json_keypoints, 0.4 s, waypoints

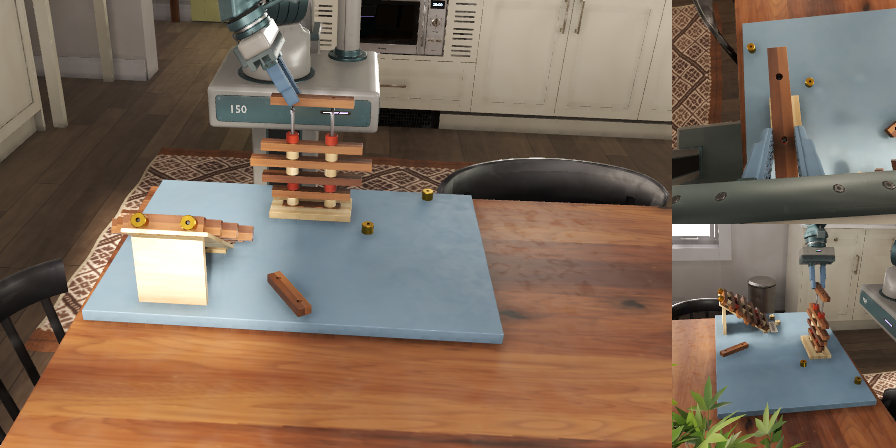R 422 64 999, 2 50 -86, 100 -3 1, 21. Camera 1604 166 1402, -88 -2 -48, -3 100 3
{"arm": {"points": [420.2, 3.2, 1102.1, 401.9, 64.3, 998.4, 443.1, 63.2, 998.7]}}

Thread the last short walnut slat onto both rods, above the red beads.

{"arm": {"points": [420.5, 3.7, 1081.4, 412.8, 64.6, 977.8, 432.9, 64.0, 977.9]}}
